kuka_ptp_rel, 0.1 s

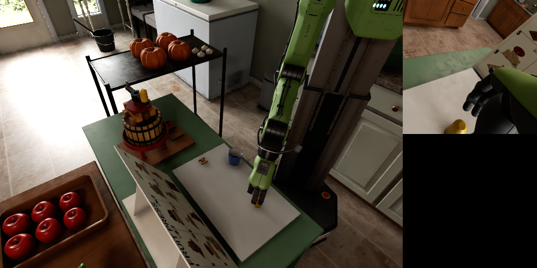R joints -2 4 88 -49 7, 471 -193 75, 0 0 -100, 100 -9 0, 35, tips 15 22 124, 23 72 126, 6 72 125, -10 41 66. Torso joints 877. Base. Camera 953 -198 771, -67 -29 -68, -38 93 -2

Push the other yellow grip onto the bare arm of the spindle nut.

PTP_REL {A1 0.21, A2 -0.04, A3 -1.61, A4 1.40, A5 -0.03}
GRIP(35.2)
